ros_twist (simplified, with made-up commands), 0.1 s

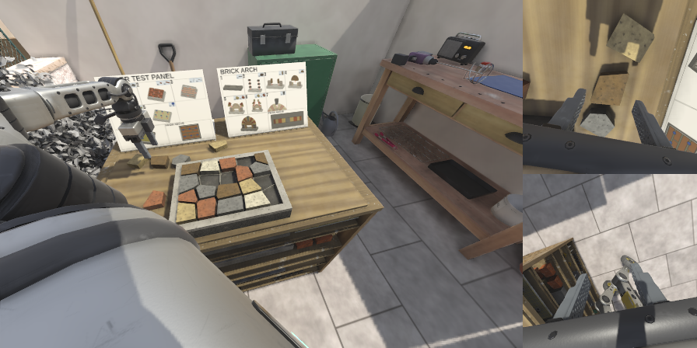R 345 -383 208, 0 0 -100, -72 -70 1, 58. L 261 678 93, 0 0 -100, 74 67 0, 66. Base. Head 37 47. Camera 103 48 497, 54 41 -73, 60 -80 0

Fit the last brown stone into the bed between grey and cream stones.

right_twist: {linear: {x: 0.000, y: 0.000, z: 0.000}, angular: {x: 0.00, y: 0.00, z: 0.00}}
right_gripper: {position: 0.058}
left_twist: {linear: {x: 0.000, y: 0.000, z: -0.055}, angular: {x: 0.00, y: 0.00, z: 0.00}}
left_gripper: {position: 0.066}
cmd_vel: {linear: {x: 0.000, y: 0.000}, angular: {z: 0.00}}
head: {pan: 0.00, tilt: 0.00}
